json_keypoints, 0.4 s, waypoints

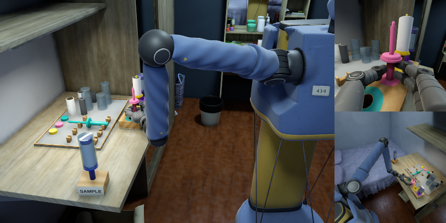R -139 -861 938, -93 -35 -9, -35 94 0, 14, tips 0 -18 176, 15 19 178, -15 19 178. Base. Camera 1242 -714 1658, -88 1 -48, 3 100 -2
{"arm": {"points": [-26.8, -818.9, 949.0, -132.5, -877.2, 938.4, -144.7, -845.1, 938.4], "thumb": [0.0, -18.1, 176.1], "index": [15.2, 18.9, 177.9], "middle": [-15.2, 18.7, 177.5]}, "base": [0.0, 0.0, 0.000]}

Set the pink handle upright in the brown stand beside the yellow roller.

{"arm": {"points": [-27.2, -819.0, 949.0, -132.4, -878.8, 938.2, -145.6, -843.7, 938.2], "thumb": [0.0, -20.5, 176.2], "index": [15.2, 21.2, 178.1], "middle": [-15.2, 21.0, 177.7]}}
